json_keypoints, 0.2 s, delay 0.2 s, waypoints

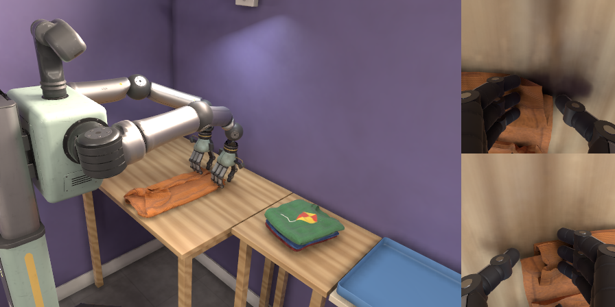R 670 -64 21, -9 8 -99, -100 -3 9, 46, tips 0 -32 145, 23 31 147, 0 31 147, -23 31 147. L 670 81 21, -9 -7 -99, 100 0 -9, 42, tips 0 30 145, 23 -29 147, 0 -29 147, -23 -29 147. Base. Camera -255 -1026 788, 64 64 -43, 73 -68 6
{"right": {"points": [681.2, -73.3, 140.5, 703.1, -63.0, 18.5, 637.7, -65.0, 24.3], "thumb": [0.0, -32.0, 145.4], "index": [23.0, 31.4, 146.8], "middle": [0.0, 31.4, 146.7], "ring": [-23.0, 31.3, 146.7]}, "left": {"points": [680.9, 89.2, 140.1, 700.6, 80.7, 18.0, 638.9, 80.9, 23.8], "thumb": [0.0, 30.3, 144.9], "index": [23.0, -29.5, 146.8], "middle": [0.0, -29.4, 146.9], "ring": [-23.0, -29.2, 147.0]}, "base": [0.0, 0.0, 0.000]}

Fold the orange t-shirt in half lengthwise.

{"right": {"points": [679.8, -72.0, 138.6, 696.7, -62.9, 17.0, 642.3, -64.5, 21.6], "thumb": [0.0, -22.2, 142.8], "index": [23.0, 26.4, 145.8], "middle": [0.0, 26.9, 145.7], "ring": [-23.0, 26.8, 145.7]}, "left": {"points": [680.1, 89.6, 136.9, 697.9, 81.1, 14.8, 638.7, 81.3, 20.7], "thumb": [0.0, 29.3, 145.0], "index": [23.0, -27.4, 146.8], "middle": [0.0, -27.4, 146.9], "ring": [-23.0, -27.2, 147.0]}}
